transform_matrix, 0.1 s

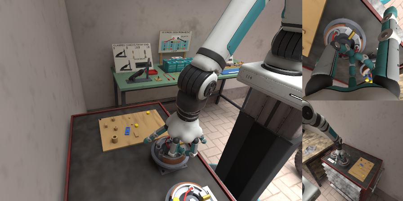R 564 49 75, 0 -8 -100, 36 93 -7, 1, tips 0 -7 132, 100 -33 140, 6 7 133, -6 7 133, -100 -32 140. Base. Camera 811 324 476, -39 -76 -52, -90 43 5
matrix: -0.931 0.365 0.001 0.564 0.364 0.928 -0.078 0.049 -0.029 -0.072 -0.997 0.075; gripper: 0.001; thumb: 0.000 -0.007 0.132; index: 0.100 -0.033 0.140; middle: 0.006 0.007 0.133; ring: -0.006 0.007 0.133; little: -0.100 -0.032 0.140
base: 0.000 0.000 0.000

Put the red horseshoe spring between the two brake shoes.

matrix: -0.931 0.366 0.000 0.564 0.365 0.928 -0.078 0.048 -0.029 -0.072 -0.997 0.072; gripper: 0.000; thumb: 0.000 -0.002 0.127; middle: 0.002 0.003 0.128; ring: -0.001 0.001 0.127
